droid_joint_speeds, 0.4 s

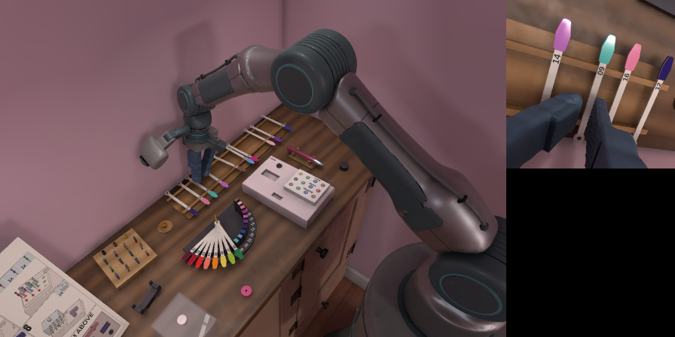R joints -1 51 75 16 55 -11, 701 62 48, 0 22 -97, -4 97 22, 11. Torso joints 217. Camera 112 413 768, 49 -48 -73, -74 -67 -6

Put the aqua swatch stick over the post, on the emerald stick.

[-0.04, 0.03, 0.00, 0.01, -0.04, 0.03, 0.88, 0.000]
